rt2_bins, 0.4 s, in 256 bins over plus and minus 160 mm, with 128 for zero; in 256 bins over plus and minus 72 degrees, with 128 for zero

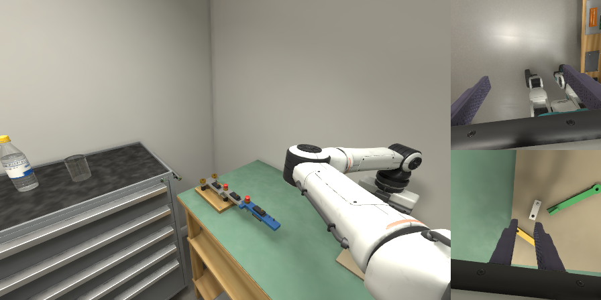R 182 -693 75, 0 1 -100, -100 4 0, 29. L 409 163 319, 0 0 -100, 0 -100 0, 128. Base. Head -40 25. Camera 140 -59 561, 70 -58 -42, -64 -77 0

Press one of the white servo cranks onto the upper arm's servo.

0 117 120 112 128 128 114 197 128 128 128 128 128 128 0 128 128 128 128 128
